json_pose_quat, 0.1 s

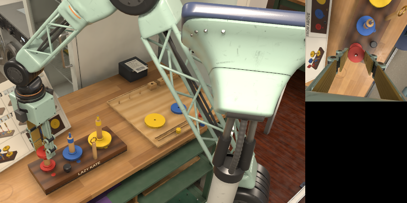R 623 356 144, 0 0 -100, -96 -27 0, 54. Base. Camera -236 603 1012, 59 -52 -62, -64 -77 4
{"arm": {"position": [0.623, 0.356, 0.144], "rotation": [0.002, 0.797, -0.604, -0.001], "gripper": 0.054}, "base": [0.000, 0.000, 0.000]}

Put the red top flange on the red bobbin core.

{"arm": {"position": [0.623, 0.356, 0.138], "rotation": [0.000, 0.797, -0.604, 0.001], "gripper": 0.044}}
